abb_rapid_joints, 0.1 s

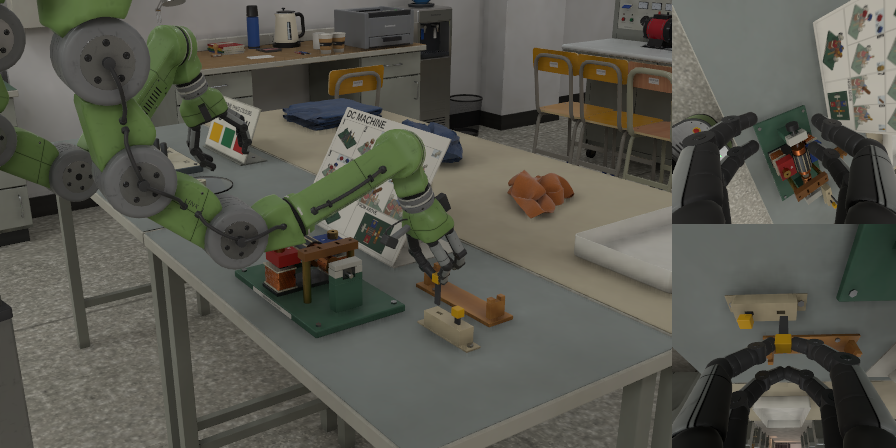R joints 17 10 29 73 148 107 51, 621 -356 915, 40 -8 -91, 20 98 0, 12, tips 19 -14 146, 18 14 145, -18 5 143, -18 -5 143. L joints -5 -11 57 92 63 -151 -140, 528 156 1057, 41 -3 -91, 80 -47 38, 60, tips 19 38 147, 18 -38 146, -18 -38 146, -18 38 146. Torso joints 753. Base. Camera -435 -1195 1488, 64 68 -34, 72 -69 -2
T_ROB_R: MoveAbsJ [17.3,9.8,29.4,72.8,148.4,106.7,50.7], vmax, fine, tool0;
T_ROB_R: g_MoveTo 11.7;
T_ROB_R: Set_thumb [18.6,-14.1,145.7];
T_ROB_R: Set_index [18.4,13.6,145.3];
T_ROB_R: Set_middle [-18.4,5.2,143.1];
T_ROB_R: Set_ring [-18.4,-4.9,143.0];
T_ROB_L: MoveAbsJ [-5.4,-10.8,56.8,92.5,62.6,-151.3,-140.2], vmax, fine, tool0;
T_ROB_L: g_MoveTo 59.6;
T_ROB_L: Set_thumb [18.6,38.0,146.7];
T_ROB_L: Set_index [18.4,-37.7,146.4];
T_ROB_L: Set_middle [-18.4,-37.7,146.4];
T_ROB_L: Set_ring [-18.4,37.6,146.4];
Set_torso [752.9];
Set_base [0.0,0.0,0.0];

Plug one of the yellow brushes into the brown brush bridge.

T_ROB_R: MoveAbsJ [14.0,6.8,33.4,76.9,144.2,112.9,50.9], vmax, fine, tool0;
T_ROB_R: g_MoveTo 0.0;
T_ROB_R: Set_thumb [18.6,4.9,136.7];
T_ROB_R: Set_index [18.4,-13.4,132.3];
T_ROB_R: Set_middle [-18.4,-13.8,132.1];
T_ROB_R: Set_ring [-18.4,15.1,132.0];
T_ROB_L: MoveAbsJ [-5.3,-10.9,56.8,92.5,62.7,-151.3,-140.3], vmax, fine, tool0;
T_ROB_L: g_MoveTo 60.0;
T_ROB_L: Set_thumb [18.6,37.8,146.5];
T_ROB_L: Set_index [18.4,-37.3,146.3];
T_ROB_L: Set_middle [-18.4,-37.5,146.3];
T_ROB_L: Set_ring [-18.4,37.5,146.3];
Set_base [-0.1,0.0,0.0];
